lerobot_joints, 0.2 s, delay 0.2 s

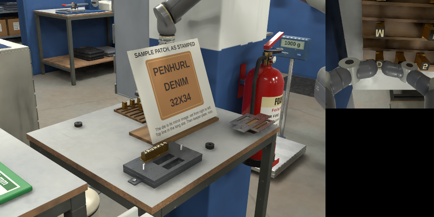R joints 47 64 3 58 -21 68 -115, 559 -519 37, 0 0 -100, 63 78 0, 4, tips 0 -15 158, 30 114 165, 0 13 161, -30 114 165. Torso joints 792. Base. Camera 418 760 446, 11 -93 -35, -99 -12 1
{"j1.pos": 47.3, "j2.pos": 64.3, "j3.pos": 2.5, "j4.pos": 57.9, "j5.pos": -21.4, "j6.pos": 67.9, "j7.pos": -114.6, "grip.pos": 3, "thumb_x.pos": 0.0, "thumb_y.pos": -15.2, "thumb_z.pos": 158.4, "index_x.pos": 30.3, "index_y.pos": 114.0, "index_z.pos": 165.3, "middle_x.pos": 0.0, "middle_y.pos": 12.5, "middle_z.pos": 160.6, "ring_x.pos": -30.3, "ring_y.pos": 114.1, "ring_z.pos": 165.1, "t1.pos": 791.6, "forward.pos": 0.0, "left.pos": 0.0, "turn_left.pos": 0.0}

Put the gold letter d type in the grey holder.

{"j1.pos": 47.3, "j2.pos": 63.9, "j3.pos": 2.5, "j4.pos": 57.9, "j5.pos": -21.5, "j6.pos": 68.4, "j7.pos": -114.8, "grip.pos": 0, "thumb_x.pos": 0.0, "thumb_y.pos": -12.8, "thumb_z.pos": 157.2, "index_x.pos": 30.3, "index_y.pos": 111.3, "index_z.pos": 167.1, "middle_x.pos": 0.0, "middle_y.pos": 9.1, "middle_z.pos": 159.1, "ring_x.pos": -30.3, "ring_y.pos": 111.3, "ring_z.pos": 167.1, "t1.pos": 791.7, "forward.pos": 0.2, "left.pos": 0.0, "turn_left.pos": 0.0}
